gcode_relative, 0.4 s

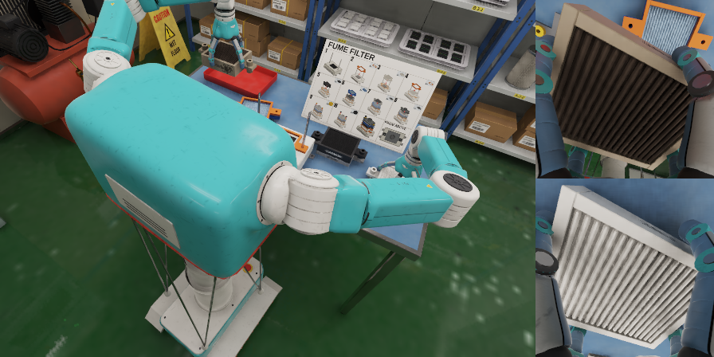R 530 -411 26, 0 0 -100, 24 97 0, 126, tips 0 -76 121, 67 0 123, 0 79 119, -67 0 123. L 454 263 265, 0 -1 -100, 99 -17 0, 110, tips 0 62 125, 73 0 121, 0 -62 124, -74 0 121. Base. Camera -266 -366 836, 53 31 -79, 57 -82 6

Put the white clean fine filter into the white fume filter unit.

T1 G91 G1 X0.0 Y0.0 Z0.0 A0.0 B0.0 C0.0 S123.3
T1 M100 (thumb) 0.0 16.6 6.7
T1 M100 (index) -17.9 0.0 3.0
T1 M100 (middle) 0.0 -19.7 7.3
T1 M100 (ring) 15.0 0.0 2.1
T2 G91 G1 X0.6 Y6.1 Z0.1 A0.0 B0.0 C0.0 S95.4
T2 M100 (ring) -1.0 0.0 0.0
